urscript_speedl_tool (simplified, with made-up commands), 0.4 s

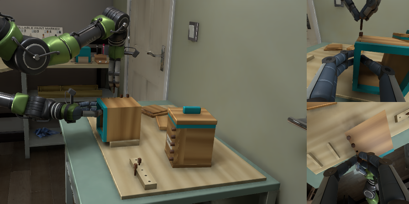R -125 285 1194, 0 99 -13, -3 -13 -99, 3, tips 0 -10 145, 12 11 146, -12 11 146. L -166 383 1172, 90 0 44, 44 1 -90, 5, tips 0 11 143, 12 -11 145, -12 -11 145. Base. Camera 1296, 2 28 96, 100 -6 0

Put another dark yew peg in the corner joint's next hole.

right: speedl(in_tool([0.007, -0.004, 0.020, 0.02, 0.03, 0.00]), a=5)
right: rq_move(254)
right: set_thumb([0.000, 0.000, 0.000])
right: set_index([0.000, 0.000, 0.000])
right: set_middle([0.000, 0.000, 0.000])
left: speedl(in_tool([0.000, 0.000, 0.000, 0.00, 0.00, 0.00]), a=5)
left: rq_move(255)
left: set_thumb([0.000, 0.000, 0.000])
left: set_index([0.000, 0.000, 0.000])
left: set_middle([0.000, 0.000, 0.000])
set_base([0.000, 0.000, 0.000])
